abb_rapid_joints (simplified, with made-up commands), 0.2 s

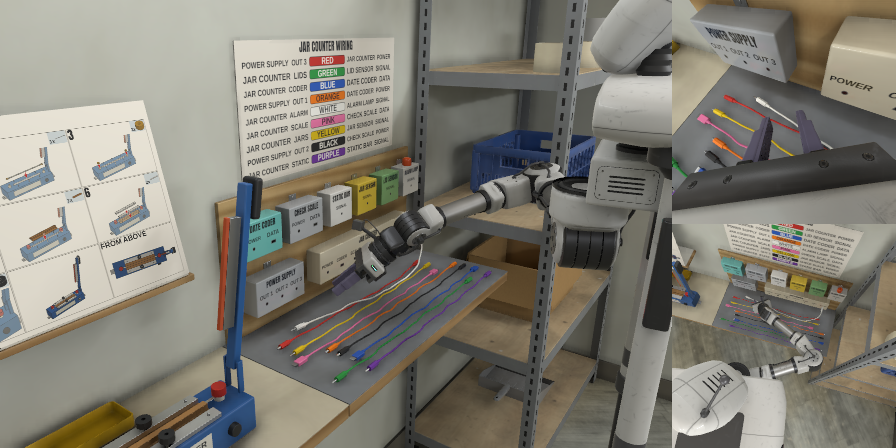R joints 75 94 -101 127 -126 36 43, 760 2 85, 67 36 -65, 47 -88 -1, 34. Torso joints 626. Base. Camera 174 1096 654, 45 -83 -32, -88 -47 -1
MoveAbsJ [74.6,93.7,-101.5,127.2,-126.0,35.9,43.3], v10, fine, tool0;
g_MoveTo 33.7;
Set_torso [626.3];
Set_base [0.0,0.0,0.0];

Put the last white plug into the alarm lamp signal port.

MoveAbsJ [68.6,90.2,-103.2,123.8,-128.5,34.8,41.8], v300, fine, tool0;
Set_torso [625.4];
